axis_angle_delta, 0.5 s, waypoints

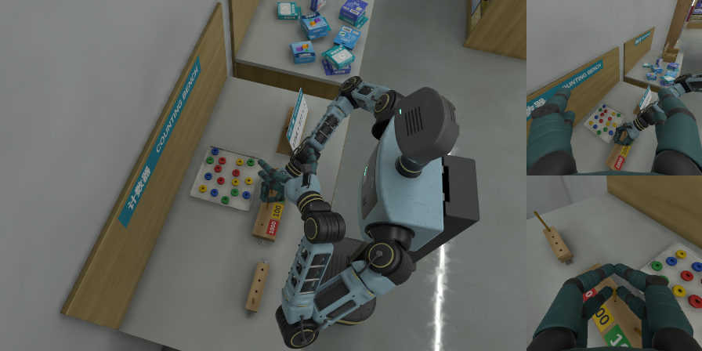R 412 -29 147, 52 59 -62, 75 -67 0, 0, tips 19 -6 130, 19 7 130, -19 10 131, -19 -10 131. L 359 58 574, 47 -82 -33, -88 -48 -7, 112, tips 19 66 131, 19 -66 131, -19 -66 131, -19 66 131. Base. Camera 353 531 1399, 6 -46 -89, -98 -19 3

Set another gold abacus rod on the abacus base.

right position: 0.1 0.0 -0.8; rotation: 0.12 0.00 0.99 0.7; gripper: 0.0; thumb: 0.0 0.1 -0.1; index: 0.0 -0.3 -0.1; middle: 0.0 -0.6 -0.3; ring: 0.0 0.6 -0.3
left position: 0.0 0.0 0.0; rotation: -0.35 -0.93 -0.08 0.1
